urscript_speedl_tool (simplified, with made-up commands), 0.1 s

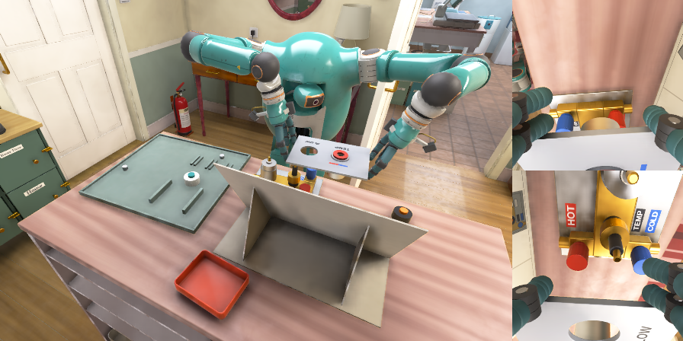R 99 432 686, 31 94 -11, 24 3 97, 70, tips 0 -44 146, 12 42 146, -12 43 147. L 322 432 604, -32 94 12, -46 -4 -89, 70, tips 0 45 145, 12 -43 146, -12 -42 147. Base. Camera 1460, 1 60 80, 100 -1 0

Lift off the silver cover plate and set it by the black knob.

right: speedl(in_tool([-0.153, -0.054, 0.146, 0.00, 0.00, 0.00]), a=5)
right: rq_move(111)
right: set_thumb([0.000, 0.000, 0.000])
right: set_index([0.000, 0.000, 0.000])
right: set_middle([0.000, 0.000, 0.000])
left: speedl(in_tool([0.218, 0.004, 0.010, 0.00, 0.00, 0.00]), a=5)
left: rq_move(110)
left: set_thumb([0.000, 0.000, 0.000])
left: set_index([0.000, 0.000, 0.000])
left: set_middle([0.000, 0.000, 0.000])
set_base([0.000, 0.000, 0.00])
